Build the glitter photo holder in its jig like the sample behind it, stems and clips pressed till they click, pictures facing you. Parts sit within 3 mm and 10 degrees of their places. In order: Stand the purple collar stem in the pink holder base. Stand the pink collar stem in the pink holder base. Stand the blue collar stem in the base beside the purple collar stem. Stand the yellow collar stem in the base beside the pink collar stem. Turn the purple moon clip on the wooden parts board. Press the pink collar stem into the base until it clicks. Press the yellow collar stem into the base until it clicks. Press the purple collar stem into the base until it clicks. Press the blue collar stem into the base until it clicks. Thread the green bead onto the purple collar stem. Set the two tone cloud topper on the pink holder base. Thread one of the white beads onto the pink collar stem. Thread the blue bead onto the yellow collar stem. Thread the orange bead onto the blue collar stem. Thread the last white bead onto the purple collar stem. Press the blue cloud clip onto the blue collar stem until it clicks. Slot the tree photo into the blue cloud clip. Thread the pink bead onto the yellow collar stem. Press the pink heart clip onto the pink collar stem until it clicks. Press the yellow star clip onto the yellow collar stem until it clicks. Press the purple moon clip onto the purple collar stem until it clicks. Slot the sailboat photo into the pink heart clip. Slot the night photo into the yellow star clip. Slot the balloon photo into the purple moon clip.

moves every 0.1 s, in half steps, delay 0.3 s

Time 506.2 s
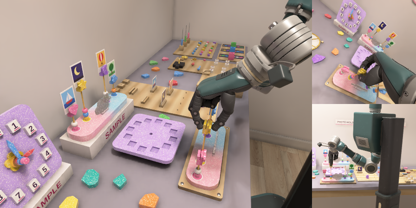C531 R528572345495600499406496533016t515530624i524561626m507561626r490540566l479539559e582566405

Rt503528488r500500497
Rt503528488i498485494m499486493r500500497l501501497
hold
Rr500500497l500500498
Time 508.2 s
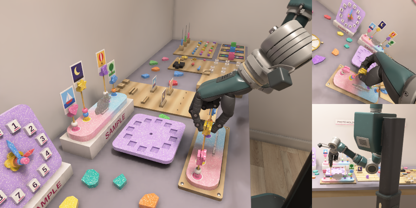C531 R528573345493600497406495534011t516532623i524559624m507559623r490543556l478541551e583567405

R502512502t504534485i496484494m498485494
R502504500
R502498500t503532485i497484494
R502498500t503530487i497485494m499486493
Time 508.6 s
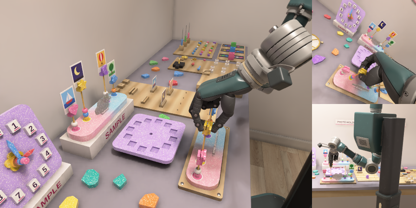C531 R528573345494600498406495534011t516532624i524559624m507559624r490543556l478541551e583567405

Rt503528488i497486494m500486493
R504500499t503526490i498487495m500487494
Rt503525490m500488494
Rt502521492i499489496m499490495
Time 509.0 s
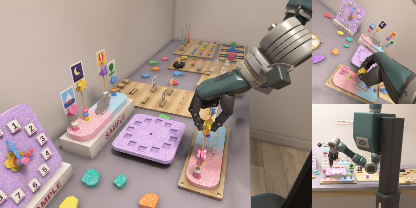C531 R528572345495600499406496534012t515532624i523560625m505559625r490543556l478541551e583567405

R502498500t501515495i499493498m500493497
R502496500t501511497i499495499m500495498
R502494500t500508498i499496499m500496499
R504492497t500506499i499497499m500497499
R504492497t500505499i500498499r500500501l500500501
R502492498t500504499m500498499r500499502l500500502
